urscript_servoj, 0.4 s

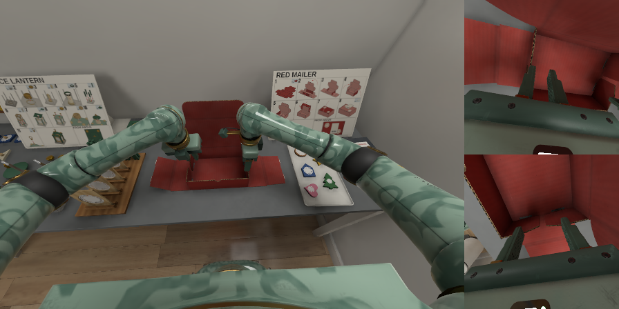R joints 65 20 -68 91 99 -120 14, 491 -75 83, 2 1 -100, 100 0 2, 65. L joints 63 33 -64 107 90 -112 100, 496 127 109, 21 -8 -98, -1 -100 8, 22. Torso joints 294. Base. Head -3 53. Camera 156 -4 571, 60 -3 -80, -5 -100 0
servoj([1.1419, 0.3437, -1.1922, 1.5868, 1.7244, -2.0962, 0.2432]) # right
rq_move(104) # right
servoj([1.0913, 0.5706, -1.1253, 1.8605, 1.5676, -1.9618, 1.7434]) # left
rq_move(205) # left
set_torso([0.294])
set_base([0.000, 0.000, 0.0000])
set_head([-0.0518, 0.9301])

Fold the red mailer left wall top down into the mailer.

servoj([1.1304, 0.3410, -1.1930, 1.5692, 1.7147, -2.0882, 0.2267]) # right
rq_move(102) # right
servoj([1.0974, 0.7562, -1.0997, 1.8404, 1.6684, -1.9843, 1.5938]) # left
rq_move(215) # left
set_base([0.000, 0.000, -0.0004])
